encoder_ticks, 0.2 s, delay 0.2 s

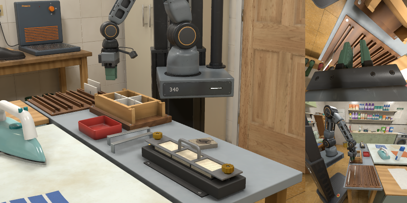R joints 78 12 136 1 32 22, 127 -302 107, 1 -1 -100, 98 -18 1, 20. Torso joints 506. Base. Camera 1791 -193 460, -96 3 -27, 4 100 -2
2932,2181,3600,2056,2407,2299,20,506,0,0,2048

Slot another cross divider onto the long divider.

3131,2280,3498,2048,2408,2535,20,506,0,0,2048
